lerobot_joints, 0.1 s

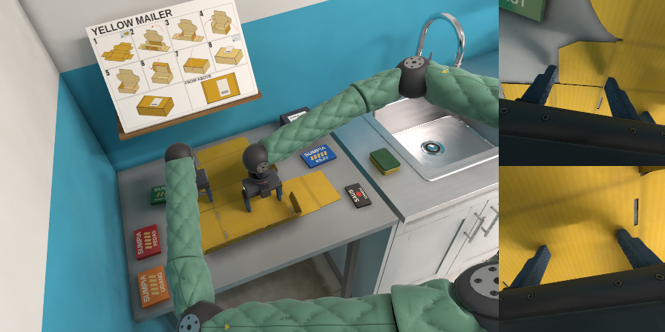R joints 88 -2 -104 78 90 -76 92, 735 290 15, 0 0 -100, -20 -98 0, 97. L joints 57 50 -52 82 71 -99 7, 860 468 29, -6 -4 -100, -29 -96 6, 70. Torso joints 739. Base. Camera 70 628 956, 64 -29 -71, -52 -84 -12
{"right_j1.pos": 87.8, "right_j2.pos": -2.3, "right_j3.pos": -103.8, "right_j4.pos": 77.9, "right_j5.pos": 90.1, "right_j6.pos": -76.1, "right_j7.pos": 92.4, "right_grip.pos": 88, "left_j1.pos": 56.9, "left_j2.pos": 49.9, "left_j3.pos": -52.3, "left_j4.pos": 81.5, "left_j5.pos": 71.0, "left_j6.pos": -99.5, "left_j7.pos": 7.0, "left_grip.pos": 64, "t1.pos": 739.2, "forward.pos": 0.0, "left.pos": 0.0, "turn_left.pos": 0.0}

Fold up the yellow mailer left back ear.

{"right_j1.pos": 87.4, "right_j2.pos": -3.4, "right_j3.pos": -104.6, "right_j4.pos": 76.5, "right_j5.pos": 90.5, "right_j6.pos": -77.3, "right_j7.pos": 91.7, "right_grip.pos": 90, "left_j1.pos": 56.3, "left_j2.pos": 49.9, "left_j3.pos": -52.2, "left_j4.pos": 81.0, "left_j5.pos": 70.8, "left_j6.pos": -98.8, "left_j7.pos": 6.9, "left_grip.pos": 64, "t1.pos": 738.2, "forward.pos": 0.0, "left.pos": -0.1, "turn_left.pos": 0.0}
